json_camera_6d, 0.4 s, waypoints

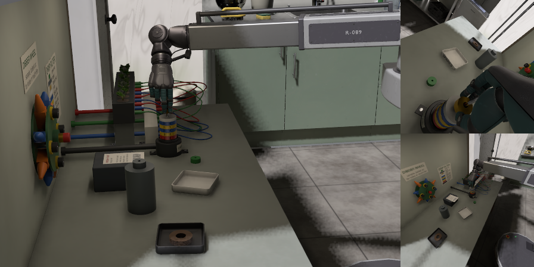R -103 -82 1832, 1 94 33, 5 33 -94, 24, tips 15 26 122, 24 65 123, 5 66 123, -8 28 65, -17 31 57. Camera 1486, -2 -94 -33
{"arm": {"position": [-0.103, -0.082, 1.832], "rotation": [0.999, -0.030, 0.039, 0.047, 0.329, -0.943], "gripper": 0.024, "thumb": [0.015, 0.026, 0.122], "index": [0.024, 0.065, 0.123], "middle": [0.005, 0.066, 0.123], "ring": [-0.008, 0.028, 0.065], "little": [-0.017, 0.031, 0.057]}}

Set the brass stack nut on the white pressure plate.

{"arm": {"position": [-0.103, -0.076, 1.834], "rotation": [0.999, -0.033, 0.042, 0.050, 0.329, -0.943], "gripper": 0.010, "thumb": [0.018, 0.052, 0.112], "index": [0.021, 0.051, 0.119], "middle": [0.005, 0.051, 0.117], "ring": [-0.008, 0.029, 0.064], "little": [-0.017, 0.031, 0.058]}}
